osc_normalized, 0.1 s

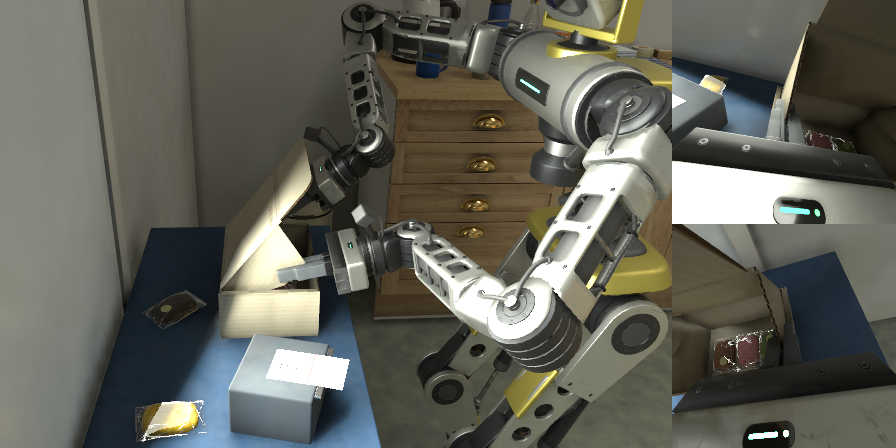R 495 -113 115, 79 -2 -62, -2 -100 0, 2. L 500 95 113, 98 0 -21, 0 -100 1, 2. Base. Camera 554 926 625, -14 -88 -45, -99 13 4

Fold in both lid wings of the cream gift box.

[-0.006, 0.000, -0.007, -0.003, -0.026, 0.008, 1.00, -0.006, 0.003, -0.009, 0.000, -0.026, -0.010, 1.00, 0.000, 0.000, 0.000]
